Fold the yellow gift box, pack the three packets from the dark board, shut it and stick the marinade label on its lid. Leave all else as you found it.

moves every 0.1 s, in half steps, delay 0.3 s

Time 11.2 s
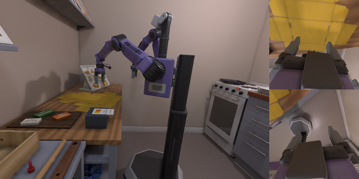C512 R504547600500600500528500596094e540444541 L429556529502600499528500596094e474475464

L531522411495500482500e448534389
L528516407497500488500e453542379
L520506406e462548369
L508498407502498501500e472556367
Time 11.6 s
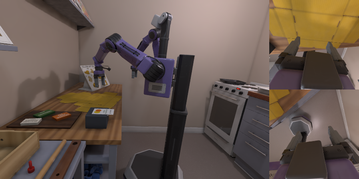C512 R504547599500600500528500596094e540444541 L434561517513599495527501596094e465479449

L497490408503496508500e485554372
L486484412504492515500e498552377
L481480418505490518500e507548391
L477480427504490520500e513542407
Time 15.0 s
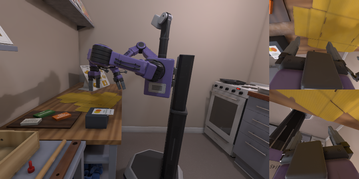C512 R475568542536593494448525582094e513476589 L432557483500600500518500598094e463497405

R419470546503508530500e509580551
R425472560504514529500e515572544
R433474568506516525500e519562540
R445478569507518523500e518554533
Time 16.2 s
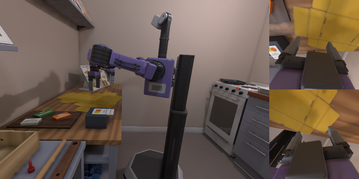C512 R446557561500600500450500587094e517504607 L432557483500600500518500598094e463497405

hold
R486516465500478500460 L460516492500500500460
R470534431500458500460 L419534484500500500460
R457548403500442500460e437536442 L387548478500500500460e483534527
R453552397500436500460e435544432 L379554476500500500460e478542538
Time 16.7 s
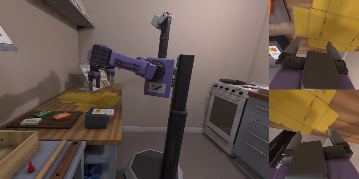C512 R446558560500600500448500586086e516504606 L430557482500600500518500598092e463497405

R457560398500436500460e437550426 L380560477500502500460
R462568407499440502479 L394568481500502500478
R471590429499456502500 L421588485
R481600456499472502500e479560459 L450600490501500503500
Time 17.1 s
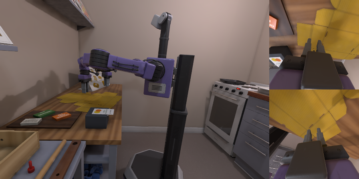C512 R438566543501600500421501561012e504510595 L410566479501600500518500598012e459503411

R491580481e490548478 L476580495
hold
R501512498499498502500
hold
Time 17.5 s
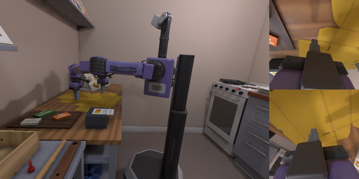C512 R434582534501600500410501544000e499520586 L400582476501600500518500598000e457512418

L501500498
hold
R500500500
hold
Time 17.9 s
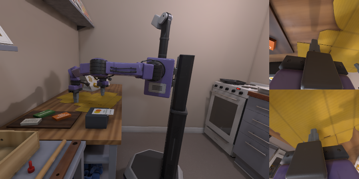C512 R434583534500600500410500543000e499521586 L399583477500600500519500598000e457512418

hold
hold
L498500499
hold
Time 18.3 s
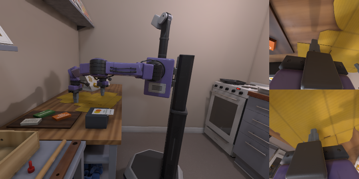C512 R434583534500600500410500543000e499521586 L399583477500600500519500598000e457512418

hold
hold
R501520498 L502526501
R499540497 L504546502500498500500
R499548497 L504546502
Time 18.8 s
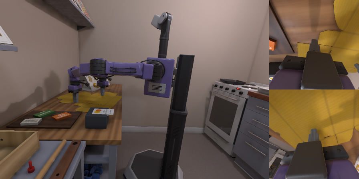C512 R434583534500600500410500543000e499521586 L399583476500600500518500598000e457512418

R498542499
R500534500e504522497 L500506500
R502530501
R502528501
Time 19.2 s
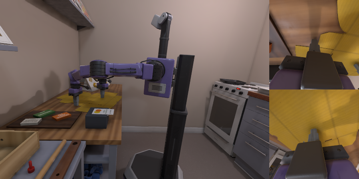C512 R434590533501600500410501543000e499524585 L399590477500600500518500598000e457515419

hold
hold
hold
hold
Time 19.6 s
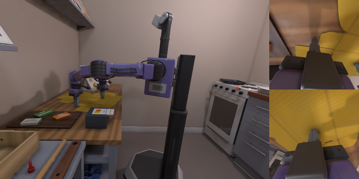C512 R434591533499600500410499543000e499525584 L400589477500600500518500598000e457515419

hold
hold
L494504504
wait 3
L496510500
L495516502
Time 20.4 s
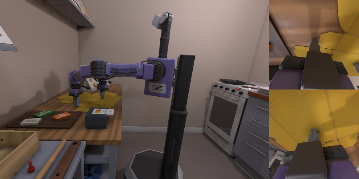C512 R434591533499600500410499543000e499525584 L400590477500600500518500598000e457515419

L497516507e499510506
L499510515e498512510
L500506518
L499502515
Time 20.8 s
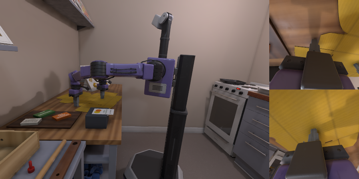C512 R434591533499600500410499543000e499525584 L400591477500600500518500598000e456516420

L498488510
L497474512
R503528499 L498464514
L500462518
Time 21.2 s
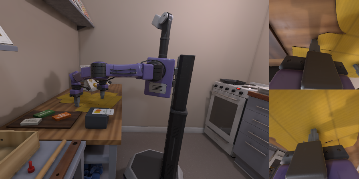C512 R434591533499600500410499543000e499525584 L400591479500600500517500598000e456516421

L501464522
L500472520
L496496500
L492524479
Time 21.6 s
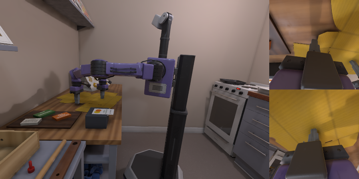C512 R434591533499600500410499543000e499525584 L400584480500600499517501598000e456513421

L490550473e504526482
L493558481
L496544500
L498522508
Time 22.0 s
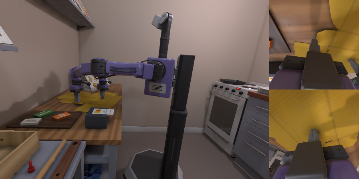C512 R434591533499600500410499543000e499525584 L400586478500600500518500598000e456513420

R503528499 L498492514
L499470515
L500454524
L502448534
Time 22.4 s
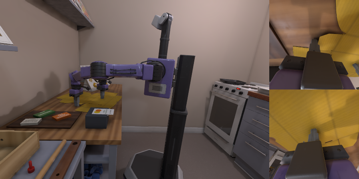C512 R434591533499600500410499543000e499525584 L400590479500600500518500598000e456516420

L506450549e495482524
R503528499 L508454563
L509468575
L511484580
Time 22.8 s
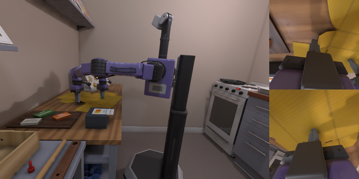C512 R434591533499600500410499543000e499525584 L401581483500600500518500598000e456511423

L510500582
L510514582e498512570
L510534578
L509552570
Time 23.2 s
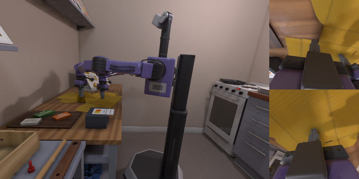C512 R434591533499600500410499543000e499524584 L403577496500600500518500598000e455510432

L506562554
L503562537
L500548520
L502526505
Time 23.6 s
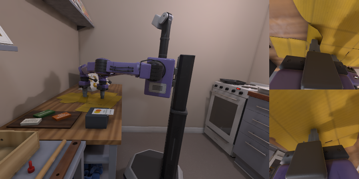C512 R434591533499600500410499543000e499525584 L405583508500600500518500598000e456514444

L526490483e493488455
Re501510498 L554460459e490464409
L575448438e493450384
L586454425e503454376
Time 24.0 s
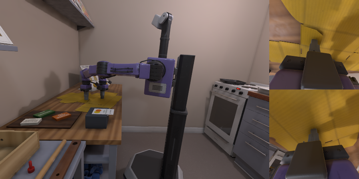C512 R434591533499600500410499543000e499525584 L407588510500600500518500598000e456516445

L589476418
L589492414
L587506408e527484391
L588510406e535496388
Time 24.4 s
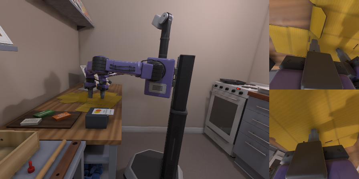C512 R434591533499600500410499543000e499525584 L421580498499600501518500598000e456508424

L589512405e542502392
L585516407e547502400
L578536413e547514414
L564556424e542524429
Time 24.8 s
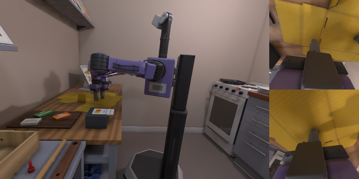C512 R434591533499600500410499543000e499524584 L437581482499600501518499598000e461506404

L542560449e527526455
L519550474e512518479
L504532491e502510496
L498516499e499508502
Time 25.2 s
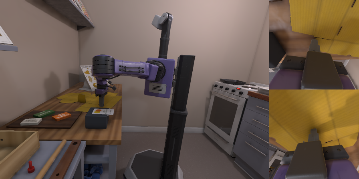C512 R434591533499600500410499543000e499525584 L449588469500600501518500598000e469509391

Le499504502
hold
hold
L498502508
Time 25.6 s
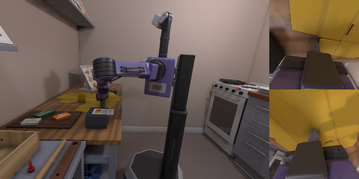C512 R434591533499600500410499543000e499524584 L450592468500600500518500598000e469511390

L499502515
L499502517
L498500514
L498488510
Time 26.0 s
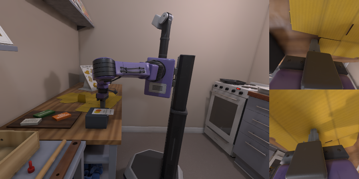C512 R434591533499600500410499543000e499525584 L451592469500600500518500598000e469511391

L498474510
L498462514
L500460520
L501464522
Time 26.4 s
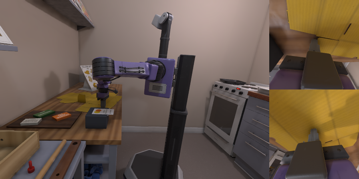C512 R434591533499600500410499543000e499525584 L451590470500600499517501598000e468510392

L500472520
L496496500
L490522478e515518478
L490546473e514526475
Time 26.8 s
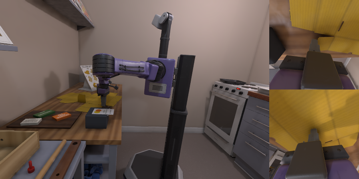C512 R434591533499600500410499543000e499525584 L451583472500600499517501598000e467506393

Re503516499 L493556481e503528488
L496544498e496516503
L499524511e493510510
L498492514
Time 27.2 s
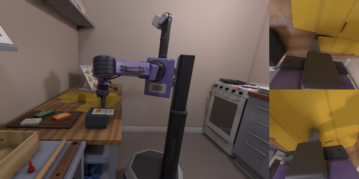C512 R434591533499600500410499543000e499524584 L450588468500600500518500598000e469509391

L499470515
L501452522
L502446534
L505448551
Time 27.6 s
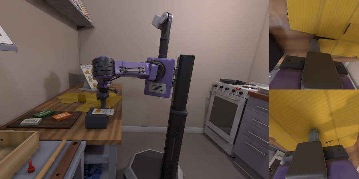C512 R434591533499600500410499543000e499525584 L451589470500600500518500598000e468510392

L506454562e475478544
L508466572
L509482579
L510498582
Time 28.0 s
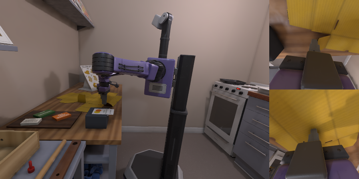C512 R434591533499600500410499543000e499525584 L452579476500600500518500598000e466504397

L512512583e470502579
L510532578
L509550570
L506560554
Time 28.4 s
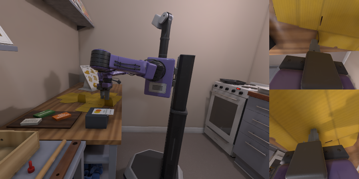C512 R434591533499600500410499543000e499525584 L454577490500600500518500598000e460502409

L503560537
L500546520e494526522
L492524507e497518505
L461488493e502500486
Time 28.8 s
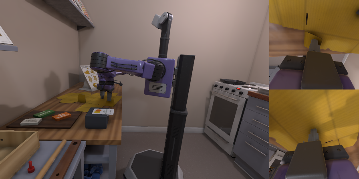C512 R434591533499600500410499543000e499525584 L456586500500600499518501598000e456506421

L428458479e506488474
L408448455e511486452
L408454433
L420476407
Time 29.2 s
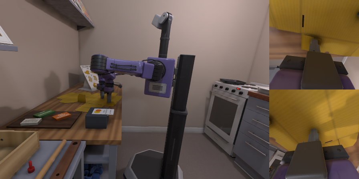C512 R434591533499600500410499543000e499525584 L451586500500600500518500598000e457507420

L435494390e531504411
L446506380e538514405
L449510377
L449512377
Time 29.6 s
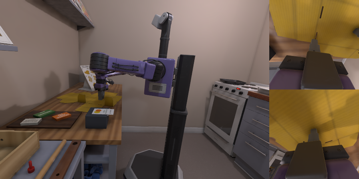C512 R434591533499600500410499543000e499525584 L438580486500600501518499598000e460506407

L450516380
L456536387e542524438
L464556402
L476562434
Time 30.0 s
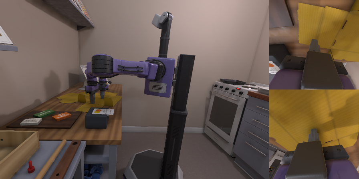C512 R434591533499600500410499543000e499525584 L429581464500600501518499598000e468508392

L486550465
L494532489
L496516498
hold
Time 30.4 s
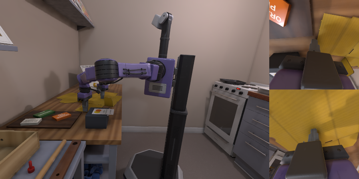C512 R434591533499600500410499543000e499525584 L425590451500600500518500598000e473512386

hold
L498502508
L499502515
L500502518
L499500515
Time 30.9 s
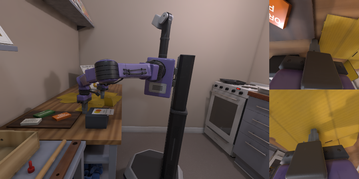C512 R434591533499600500410499543000e499525584 L425592450500600500518500598000e472513386

L499486517
L500470520
L500456524
L502450529
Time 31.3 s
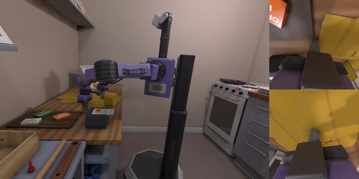C512 R434591533499600500410499543000e499525584 L425591452500600499518501598000e472512387

L504454535
L503464532
L497498505
L492536474e513522482
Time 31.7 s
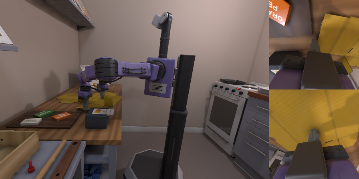C512 R434591533499600501410499543000e499525584 L426584453500600498518502598000e471509388

L489564466
L492568479
L496548500
L499520513
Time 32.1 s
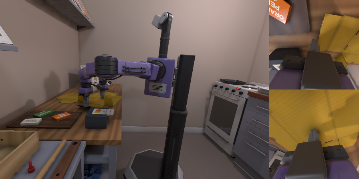C512 R434591533499600500410499543000e499525584 L426584453500600499518501598000e472510386

L500486518
R503528499 L501460522
L505444537510500498500
L507440552517500497500
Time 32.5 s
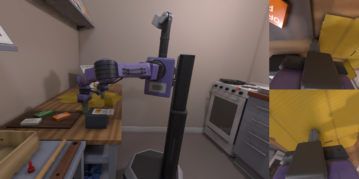C512 R434591533499600500410499543000e499525584 L425591452500600500518500598000e472512387

R503528499 L511446571527500495500e499496502
L512456587532500493500
L514478597532500493500
L509494588527500495500
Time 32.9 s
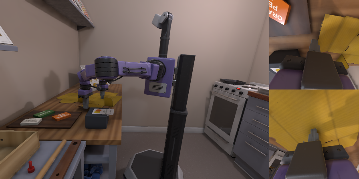C512 R434591533499600501410499543000e499525584 L426580456501600504518496598000e472508387

L506526554519500498500
L500558518
L496578494
Re503512499 L493576486e502532496
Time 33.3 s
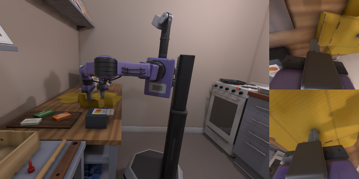C512 R434591533499600500410499543000e499525584 L429576471504598521518479596000e470509390

L495558491
L497536496
L498508504
L498488510
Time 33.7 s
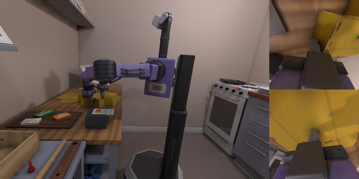C512 R434591533499600500410499543000e499525584 L428587470504597524518476595000e470514389

L498468514
L500456520
L501446531
L503444541
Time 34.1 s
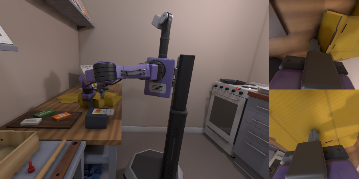C512 R434591533499600500410499543000e499525584 L429588470504597523518476596000e470514389

L506444554
L508450563e478486532
L509460575
L511472585
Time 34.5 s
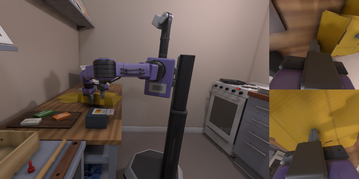C512 R434591533499600500410499543000e499525584 L429579474504597523517477596000e468509392

L510490587
L509502584
L506510558
hold
